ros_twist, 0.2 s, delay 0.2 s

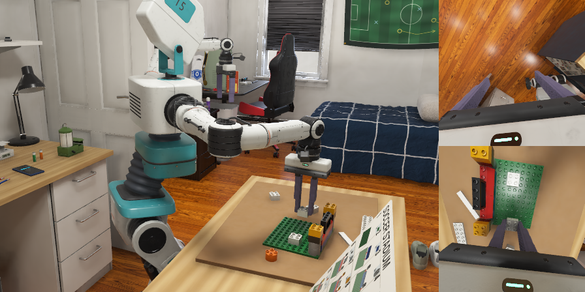R 329 -500 72, 0 1 -100, -60 80 0, 30. L 477 402 267, 0 0 -100, 0 -100 0, 128. Base. Camera -394 -1460 610, 40 88 -28, 91 -41 1

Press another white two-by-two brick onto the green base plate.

right_twist: {linear: {x: -0.005, y: -0.006, z: -0.040}, angular: {x: 0.00, y: 0.00, z: 0.00}}
right_gripper: {position: 0.000}
left_twist: {linear: {x: 0.000, y: 0.000, z: 0.000}, angular: {x: 0.00, y: 0.00, z: 0.00}}
left_gripper: {position: 0.128}
cmd_vel: {linear: {x: 0.000, y: 0.000}, angular: {z: 0.00}}
